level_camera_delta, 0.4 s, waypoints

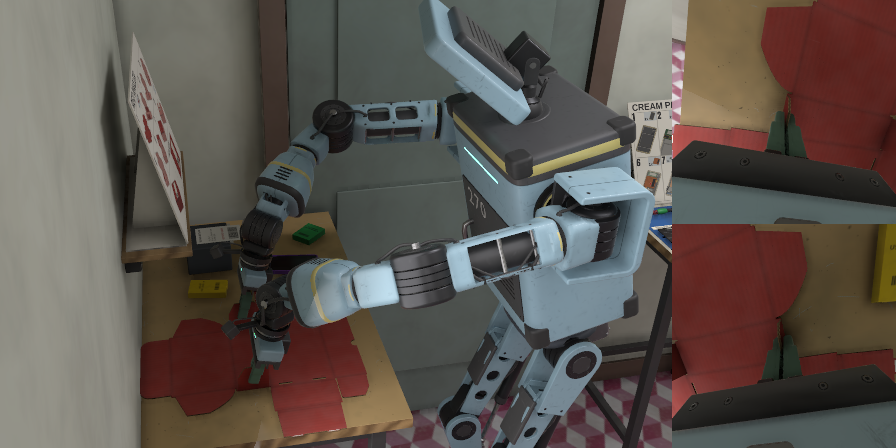R -206 1049 1430, -24 96 -15, -20 10 97, 2. L -161 1048 1217, -29 96 4, -20 -10 97, 2. Base. Camera 1089, 0 50 87, 100 0 0

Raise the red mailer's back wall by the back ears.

R511495502502502534501 L512495503485499530501 B500500500
